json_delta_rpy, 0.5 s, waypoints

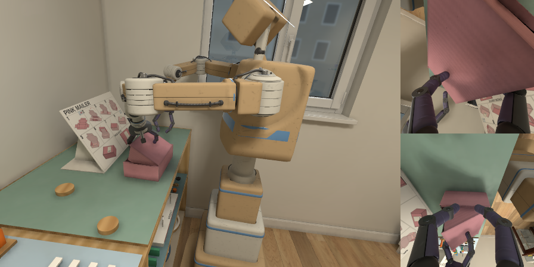R 424 -148 134, 0 37 -93, -100 -2 0, 28, tips 0 -23 146, 0 22 147. L 452 22 125, 6 -51 -86, 84 49 -23, 69, tips 0 43 146, 0 -43 146. Base. Camera 114 813 530, 11 -92 -37, -99 -15 8

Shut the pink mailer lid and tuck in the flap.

{"right": {"position": {"x": -0.4, "y": 0.5, "z": 0.0}, "thumb": {"thumb_x": 0.0, "thumb_y": 0.6, "thumb_z": 0.6}, "index": {"index_x": 0.0, "index_y": 0.3, "index_z": 0.1}}, "left": {"position": {"x": 9.9, "y": 2.1, "z": -11.8}, "rotation": {"roll": 0.5, "pitch": -0.8, "yaw": -2.0}, "grip": 0.47, "thumb": {"thumb_x": 0.0, "thumb_y": -2.8, "thumb_z": -0.1}, "index": {"index_x": 0.0, "index_y": 1.6, "index_z": 0.1}}, "base": {"forward": 0.0, "left": 0.1, "turn_left": 0.0}}
